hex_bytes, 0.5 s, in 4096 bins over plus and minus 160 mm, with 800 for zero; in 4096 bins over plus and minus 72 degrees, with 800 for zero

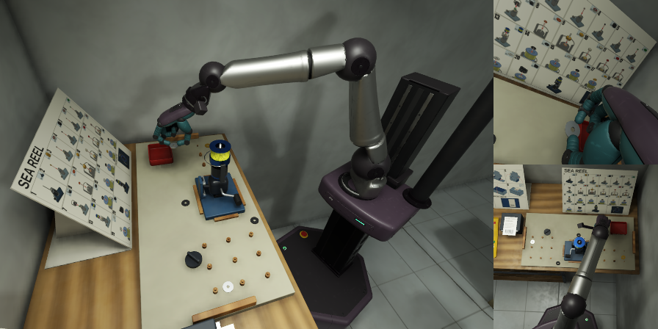R -174 464 617, -1 100 -3, -100 -1 -7, 9, tips 18 29 107, 18 63 108, 7 44 66, -10 41 59, -22 41 53. Base. Camera 1484, 6 64 77, 100 -9 0

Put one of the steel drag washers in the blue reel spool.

A4C3735758068087DCF37800800800800800800800800800800800800800800800800800800
